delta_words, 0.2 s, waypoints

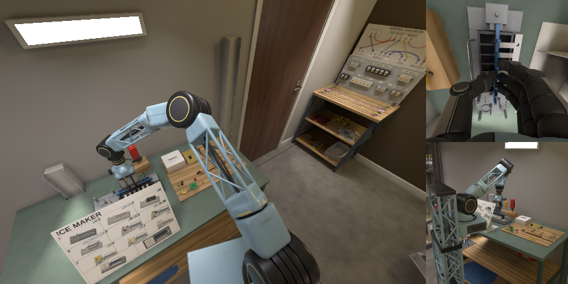R -458 805 512, 5 100 -6, 55 -8 -83, 0, tips 0 -13 176, 30 10 178, 0 11 179, -30 11 177. Base. Camera 928, 0 69 73, 100 0 0

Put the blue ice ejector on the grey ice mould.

R down 4 tipaway 0t500518492i500490496m500487495r500492496 B500500500
